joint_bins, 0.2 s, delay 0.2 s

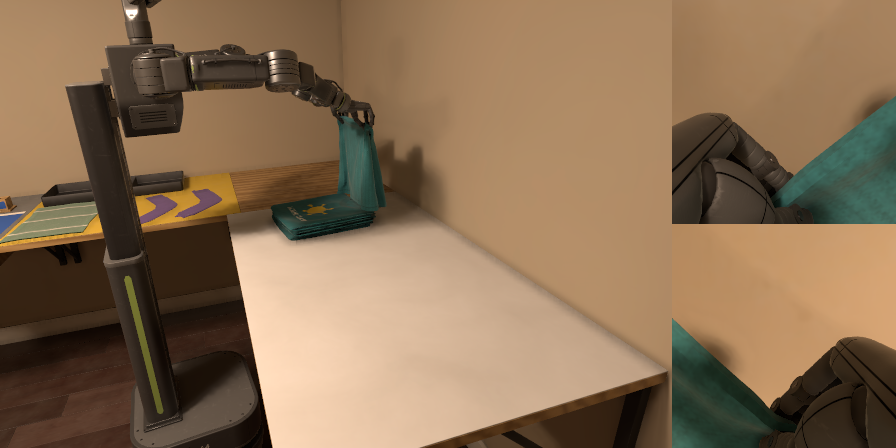R joints 91 13 -109 65 34 -48 86, 737 -35 359, 39 1 -92, 92 1 39, 2, tips 11 28 105, 18 42 105, 5 44 105, -11 41 103, -23 40 92. L joints 98 27 -121 75 33 -40 93, 735 153 360, 40 1 -92, -92 -2 -40, 2, tips 14 -28 105, 18 -43 106, 5 -42 106, -11 -40 103, -23 -40 91. Torso joints 931. Base. Camera 48 -1414 601, 35 86 -37, 92 -39 -5

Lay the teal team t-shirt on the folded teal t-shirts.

125 134 126 145 121 119 137 0 128 128 128 128 128 128 128 128 128 128 128 128 128 128 128 125 134 126 144 115 119 141 1 128 128 128 128 128 128 128 128 128 128 128 128 128 128 128 128 128 128 128
